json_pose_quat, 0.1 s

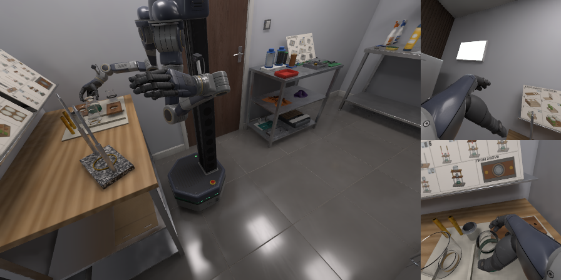R 552 -333 968, 25 67 -70, 94 -34 1, 78, tips 15 0 124, 24 93 126, 6 93 125, -10 40 66, -21 39 60. L 240 475 1221, 92 -28 -26, -38 -63 -68, 96, tips 15 12 123, 21 -106 124, 4 -106 125, -13 -107 122, -28 -104 102. Base. Camera 272 955 1385, -32 -71 -62, -89 45 -5
{"right": {"position": [0.552, -0.333, 0.968], "rotation": [0.218, -0.756, -0.530, -0.317], "gripper": 0.078, "thumb": [0.015, 0.000, 0.124], "index": [0.024, 0.093, 0.126], "middle": [0.006, 0.093, 0.125], "ring": [-0.010, 0.040, 0.066], "little": [-0.021, 0.039, 0.060]}, "left": {"position": [0.240, 0.475, 1.221], "rotation": [0.145, -0.683, 0.406, -0.590], "gripper": 0.096, "thumb": [0.015, 0.012, 0.123], "index": [0.021, -0.106, 0.124], "middle": [0.004, -0.106, 0.125], "ring": [-0.013, -0.107, 0.122], "little": [-0.028, -0.104, 0.102]}, "base": [0.000, 0.000, 0.000]}

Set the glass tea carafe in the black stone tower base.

{"right": {"gripper": 0.070, "thumb": [0.015, 0.005, 0.124], "index": [0.024, 0.090, 0.126], "middle": [0.006, 0.089, 0.125], "little": [-0.021, 0.039, 0.059]}}
